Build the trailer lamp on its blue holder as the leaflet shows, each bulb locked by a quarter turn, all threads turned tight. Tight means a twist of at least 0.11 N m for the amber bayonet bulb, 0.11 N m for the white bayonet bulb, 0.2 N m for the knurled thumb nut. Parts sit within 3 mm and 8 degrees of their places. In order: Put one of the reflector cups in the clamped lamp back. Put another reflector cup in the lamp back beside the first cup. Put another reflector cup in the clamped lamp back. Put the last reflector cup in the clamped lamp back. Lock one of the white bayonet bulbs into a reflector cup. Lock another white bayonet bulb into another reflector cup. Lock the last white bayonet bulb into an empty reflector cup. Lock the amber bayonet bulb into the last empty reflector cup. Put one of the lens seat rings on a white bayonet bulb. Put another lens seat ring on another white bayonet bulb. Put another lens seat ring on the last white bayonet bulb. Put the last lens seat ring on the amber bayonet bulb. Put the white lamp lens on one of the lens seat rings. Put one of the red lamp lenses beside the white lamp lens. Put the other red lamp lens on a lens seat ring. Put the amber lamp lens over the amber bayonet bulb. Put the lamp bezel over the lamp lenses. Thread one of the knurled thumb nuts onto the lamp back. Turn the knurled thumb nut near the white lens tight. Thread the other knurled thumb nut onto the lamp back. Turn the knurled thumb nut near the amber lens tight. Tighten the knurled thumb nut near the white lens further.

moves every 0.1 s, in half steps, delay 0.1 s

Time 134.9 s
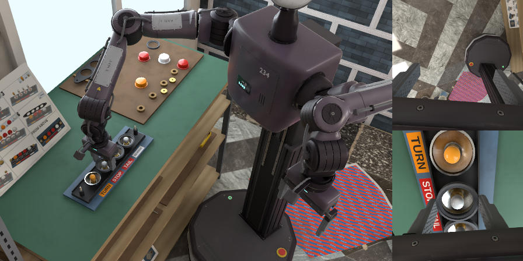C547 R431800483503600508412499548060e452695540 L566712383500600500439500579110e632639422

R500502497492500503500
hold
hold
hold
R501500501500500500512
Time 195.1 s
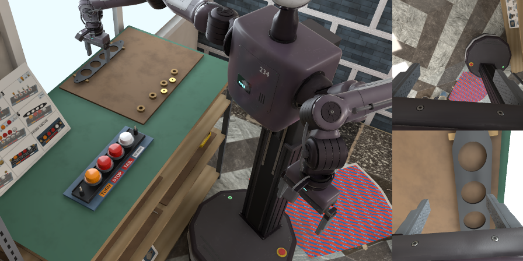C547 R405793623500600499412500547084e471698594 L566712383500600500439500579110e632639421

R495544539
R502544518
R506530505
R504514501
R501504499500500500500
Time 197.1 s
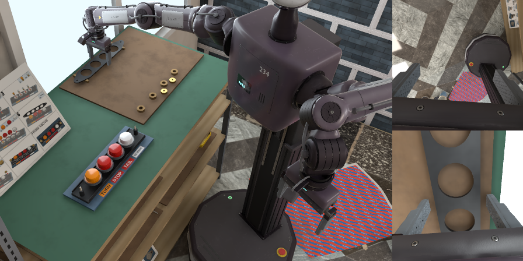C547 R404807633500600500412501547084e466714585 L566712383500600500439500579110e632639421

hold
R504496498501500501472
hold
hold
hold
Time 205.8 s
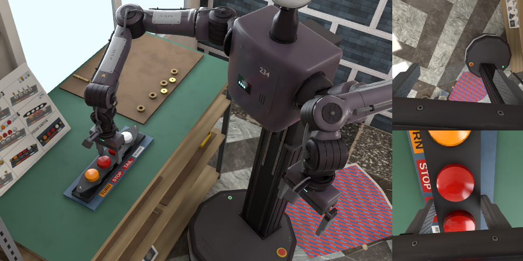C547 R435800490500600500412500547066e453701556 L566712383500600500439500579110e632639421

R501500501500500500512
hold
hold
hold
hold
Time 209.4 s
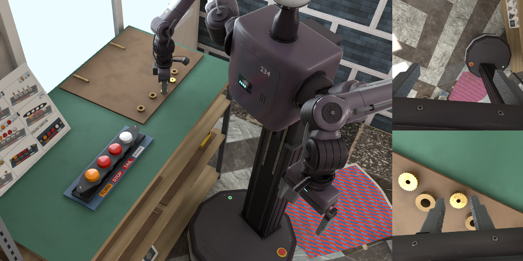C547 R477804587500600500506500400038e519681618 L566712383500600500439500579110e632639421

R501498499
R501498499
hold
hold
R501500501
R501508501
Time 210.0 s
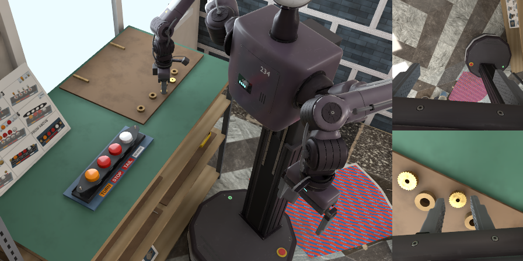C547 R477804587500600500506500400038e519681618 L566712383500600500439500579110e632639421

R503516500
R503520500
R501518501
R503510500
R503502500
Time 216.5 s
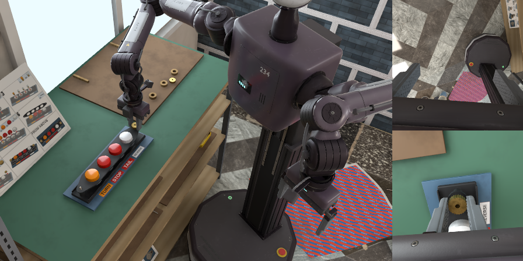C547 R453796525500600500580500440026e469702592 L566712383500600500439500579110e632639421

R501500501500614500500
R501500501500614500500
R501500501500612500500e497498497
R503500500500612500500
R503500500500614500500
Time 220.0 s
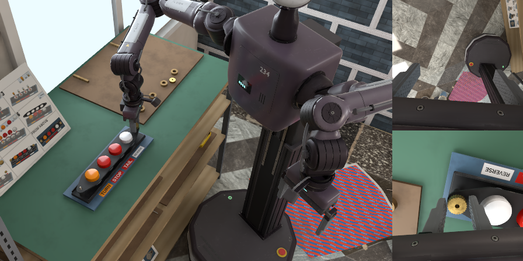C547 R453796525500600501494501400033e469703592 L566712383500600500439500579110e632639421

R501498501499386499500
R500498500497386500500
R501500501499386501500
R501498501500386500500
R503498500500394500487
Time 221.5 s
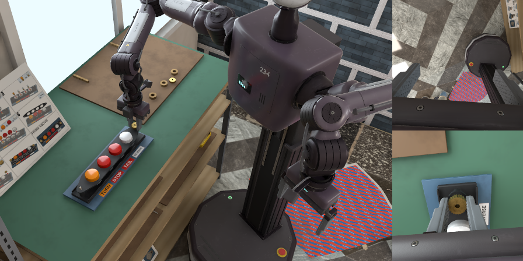C547 R453796525500600500582500443025e469703592 L566712383500600500439500579110e632639421

R501500501500614500500
R501500501500614500500
R503500500500616500500
R503500500500616500500
R503500500500614500500
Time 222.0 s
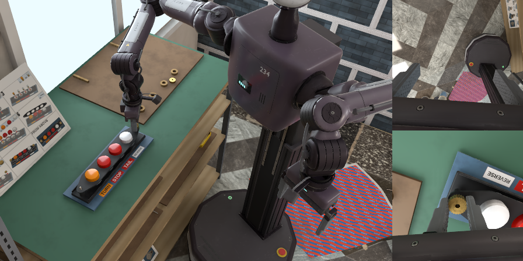C547 R453796525500600500497500400025e469703592 L566712383500600500439500579110e632639421

R503500500500614500500
R503500500500614500500
R503500500500614500500
R503500500500614500500
R501500499500614500500e494498492
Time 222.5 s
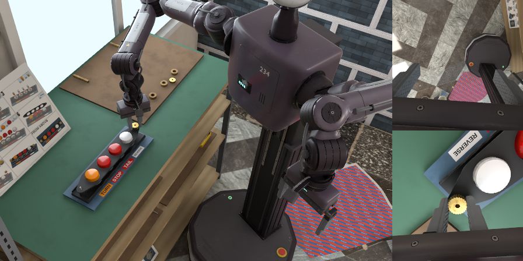C547 R453797525500600500405500468025e470703592 L566712383500600500439500579110e632639421

R501500499500614500500
R501500499500614500500
R501500499500614500500
R501500499500614500500
R500500500500614500500
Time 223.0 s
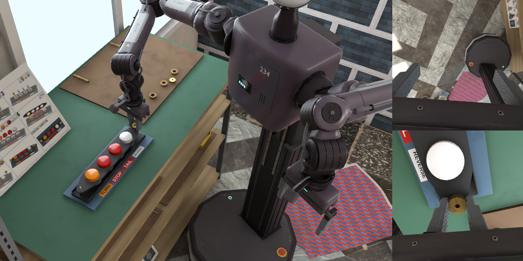C547 R453797525500600500428500570025e469703592 L566712383500600500439500579110e632639421

R500500500500608500500
R500500500499566501500
R500500500499522501500
hold
hold
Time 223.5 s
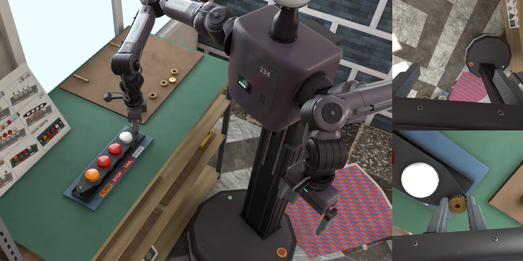C547 R453797525500600500483500599025e470704592 L566712383500600500439500579110e632639421

R500500500500500500510
R500500500500500500508
hold
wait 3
R503498503500474500500
R503498503500426500500
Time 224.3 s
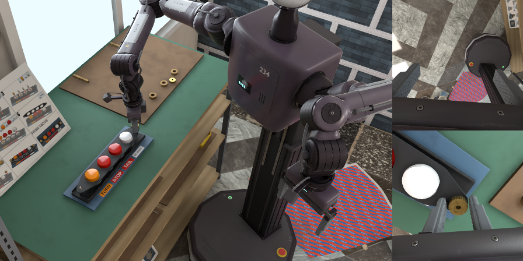C547 R453797524500600500483500599033e469704592 L566712383500600500439500579110e632639421

R503498500500396500500
R503498500500388500500
R501500501500386500500
R501500501500384500500e496490499
R501498501500384500500
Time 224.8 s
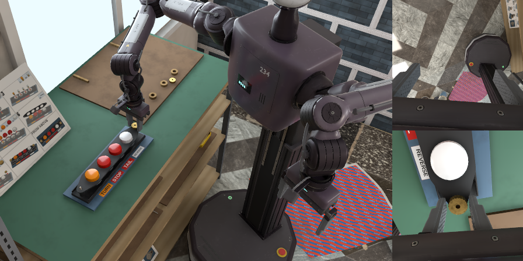C547 R453797525500600500417500556033e470704592 L566712383500600500439500579110e632639421

R500498500500386500500
R501500501500386500500
R501498501500386500500
R501498501500386500500
R503500500500386500500
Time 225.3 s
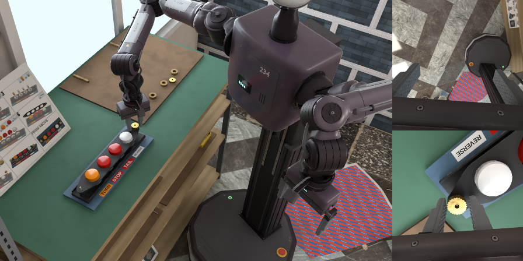C547 R453797525500600500413500450033e469703592 L566712383500600500439500579110e632639421

R503500500500386500500
R501498501500386500500
R501498501499386499500
R501498501499386499500
R501498501499386501500
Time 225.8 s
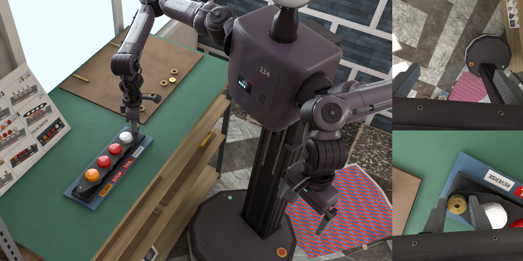C547 R453797525500600500516500401033e469703592 L566712383500600500439500579110e632639421

R503500503499386501500
R501500501500386500500
R503498500500386500500e494492495
R503498500500412500487
R500498500500458500500
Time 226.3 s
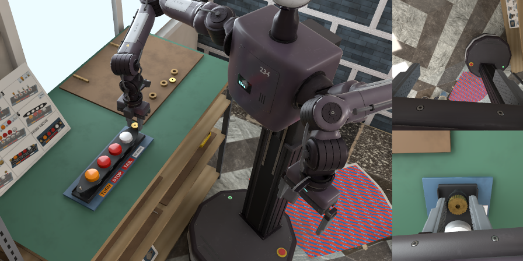C547 R453797525500600500595500469033e469702592 L566712383500600500439500579110e632639421

hold
hold
hold
hold
R501498501500526500500
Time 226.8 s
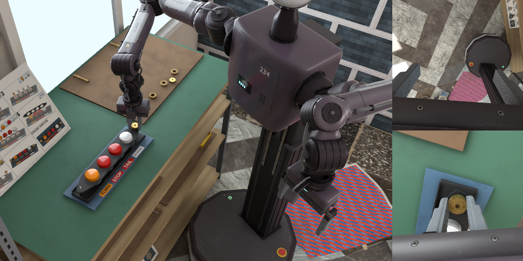C547 R453797525500600500599500488025e469702591 L566712383500600500439500579110e632639421

R501498501500572500500
R501498501500604500500
R501498501500614500500
R501498501500614500500
R501498501500614500500
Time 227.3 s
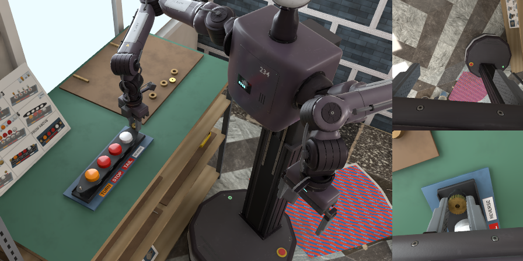C547 R453797525500600500568500426025e469702592 L566712383500600500439500579110e632639421

R501498501500616500500
R503500500500614500500
R503500500501614501500
R503500500500614500500
R503500500500614500500
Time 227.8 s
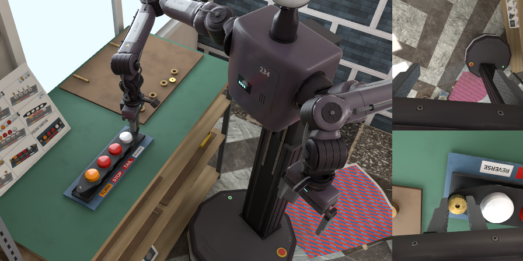C547 R453797525500600500465500406025e469703592 L566712383500600500439500579110e632639421

R503498500500614500500
R503498500500616500500e497498497
R501498499500616500500
R501498499500614500500
R501500499500614500500
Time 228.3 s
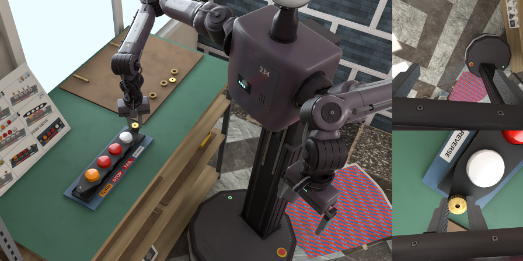C547 R453797525500600500401500489025e470703592 L566712383500600500439500579110e632639421

R501500499500614500500
R501498499500614500500
R500498500500614500500
R500498500500616500500
R500498500499588501510e499496499
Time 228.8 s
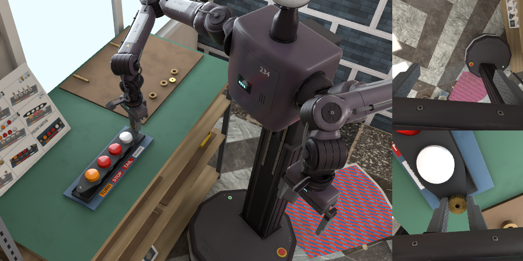C547 R453797525500600500445500584025e470704592 L566712383500600500439500579110e632639421

R500498500499542501508
hold
hold
hold
hold
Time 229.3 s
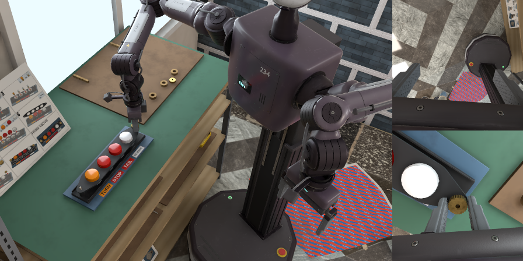C547 R453797525500600500483500599029e470704592 L566712383500600500439500579110e632639421

R501500501500472500500
R504500501500426500500
R504498501500396500500
R501498501500386500500
R501500501500386500500
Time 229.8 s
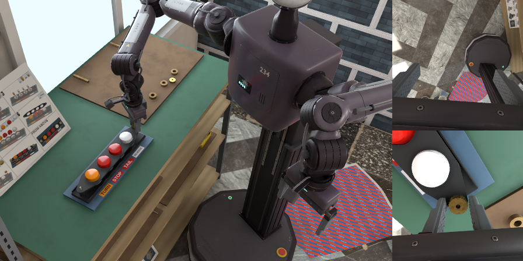C547 R453797525500600500439500579033e470704592 L566712383500600500439500579110e632639421

R501500501500386500500
R501498501500386500500
R501498501500386500500
R501500501500386500500e496496496
R503500500499386501500
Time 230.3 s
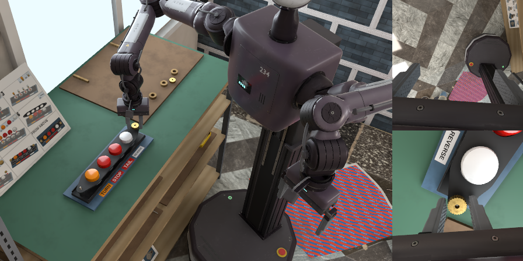C547 R453797525500600500402500482033e470704592 L566712383500600500439500579110e632639421

R501498499499384501500
R503498503500386500500
R501498501500386500500
R501500501500386500500
R501500501499386501500
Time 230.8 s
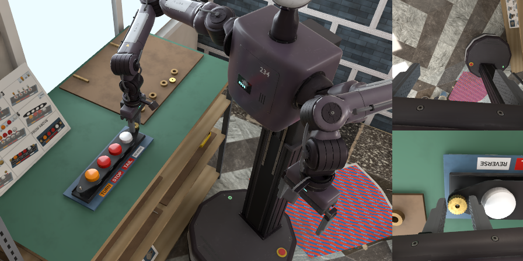C547 R453797525500600500472500404033e469703592 L566712383500600500439500579110e632639421

R501498501499386501500
R501498501500386500500e496494496
R503498500500386500500
R501498499500386500500
R501500501500386500500
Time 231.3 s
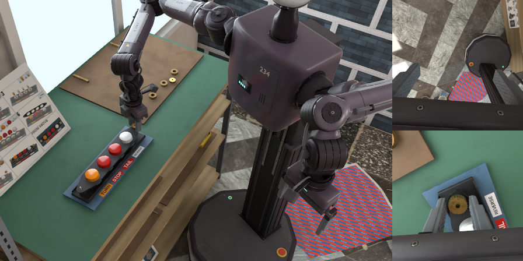C547 R453797525500600500573500432033e469702592 L566712383500600500439500579110e632639421

R501500501500412500500
R501498501500458500500
hold
hold
hold
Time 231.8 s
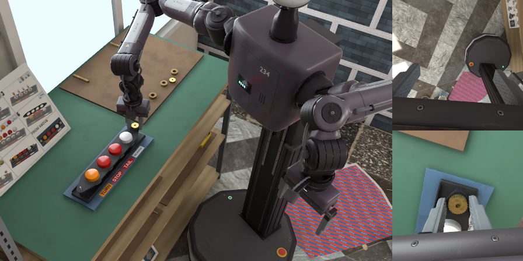C547 R453797525500600500599500488033e469702591 L566712383500600500439500579110e632639421

hold
hold
R503500503
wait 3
R503498500500500500487
hold
R501498501
hold
hold
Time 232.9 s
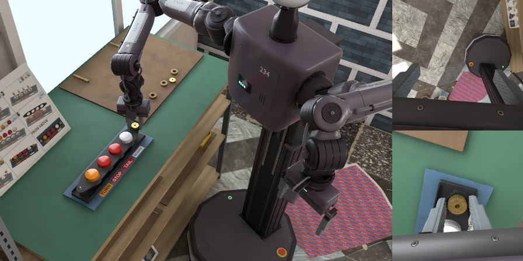C547 R453797525500600500599500488032e469702592 L566712383500600500439500579110e632639421

hold
R503498500499526501500
R503498500499572501500
R501498501500604500500
R501498501500614500500
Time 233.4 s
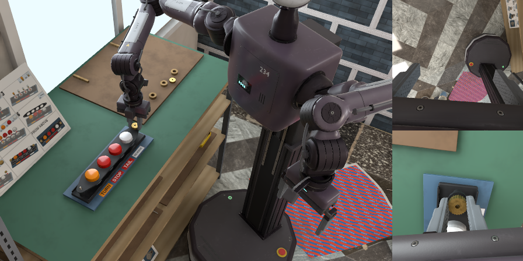C547 R453797525500600500593500462025e469702592 L566712383500600500439500579110e632639421

R501498501500614500500
R501498501500614500500
R501498501500616500500
R501498501500614500500e496496496
R501498501500614500500
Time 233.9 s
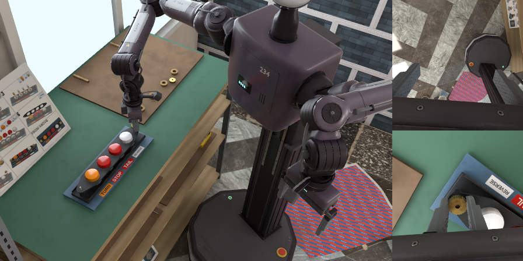C547 R453797525500600500508500400025e470703592 L566712383500600500439500579110e632639421

R501498501500616500500
R501498501500616500500
R501498501500614500500
R501498501500614500500
R501498501500614500500
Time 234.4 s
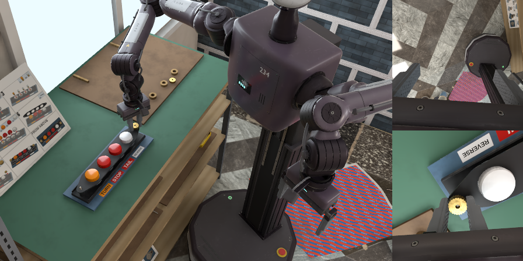C547 R453797525500600500415500448025e469703592 L566712383500600500439500579110e632639421

R503498503500614500500
R503498503500614500500
R503498503500614500500
R503498503500614500500
R503498503500614500500e495496493
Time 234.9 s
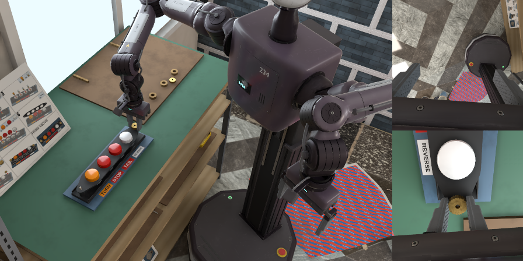C547 R453797525500600500415500552025e470704592 L566712383500600500439500579110e632639421

R503498503500614500500
R503498503500590500510
R503498503500542500508
hold
hold
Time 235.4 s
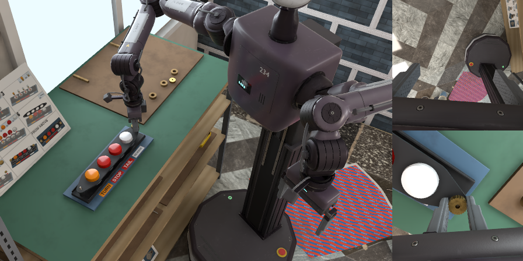C547 R453797525500600500482500598025e470703592 L566712383500600500439500579110e632639421

R501500499500472500500
R501500499500426500500
R501498501500396500500
R501498501500388500500
R503500500500386500500
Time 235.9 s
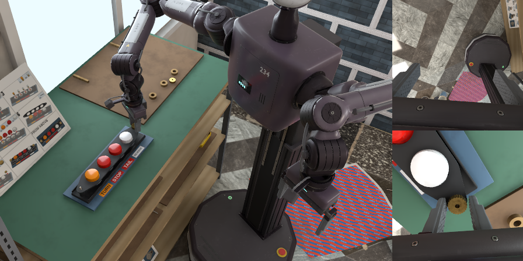C547 R453797525500600500439500579033e470703592 L566712383500600500439500579110e632639421

R503500500500386500500
R501498501500386500500
R501498501500386500500
R501498501500386500500
R501498501500384500500
